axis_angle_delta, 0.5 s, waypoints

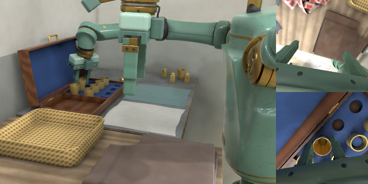R 708 -260 54, 18 -17 -97, -65 -76 1, 39. L 396 386 259, 0 0 -100, 0 -100 0, 110. Base. Camera 317 954 411, 12 -95 -29, -99 -14 5

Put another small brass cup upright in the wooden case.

right position: 0.0 0.0 -0.7; gripper: 3.6
left position: 0.0 0.0 0.0; rotation: 0.32 -0.89 -0.32 0.1
base: 0.0 0.1 0.0
